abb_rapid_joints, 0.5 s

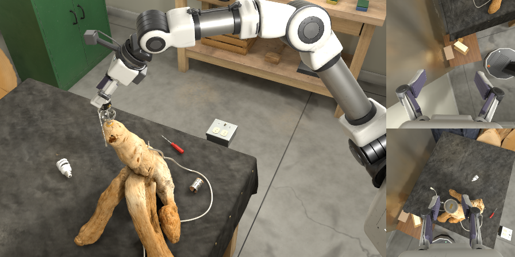R joints 153 22 64 -30 -48 17, 699 -500 695, 59 -24 -77, -37 -93 1, 46. L joints 167 4 87 9 -58 110, 585 236 696, 39 -19 -90, -85 -45 -27, 96. Torso joints 845. Camera 710 244 1282, -21 -68 -70, -95 31 -1
T_ROB_R: MoveAbsJ [152.6,21.5,64.0,-30.1,-48.3,16.9], vmax, fine, tool0;
T_ROB_R: g_MoveTo 46.0;
T_ROB_L: MoveAbsJ [167.3,4.2,86.7,9.2,-57.8,110.1], vmax, fine, tool0;
T_ROB_L: g_MoveTo 96.0;
Set_torso [845.0];

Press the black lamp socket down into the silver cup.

T_ROB_R: MoveAbsJ [152.3,21.5,63.8,-29.9,-48.3,16.8], vmax, fine, tool0;
T_ROB_R: g_MoveTo 19.6;
T_ROB_L: MoveAbsJ [167.1,4.3,86.6,9.2,-57.8,110.1], vmax, fine, tool0;
